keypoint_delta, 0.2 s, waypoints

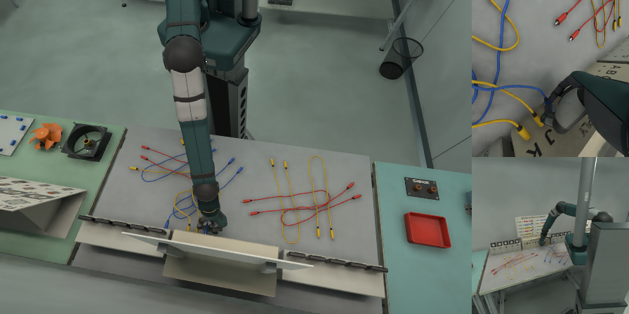R -121 900 148, -56 73 -41, 82 55 -13, 1, tips 18 34 107, 18 56 109, 6 45 63. Base. Camera 943, -1 90 44, 100 1 0

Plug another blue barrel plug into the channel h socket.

R499500493504503500496498501t501513492i503485490m500500500 B500500500
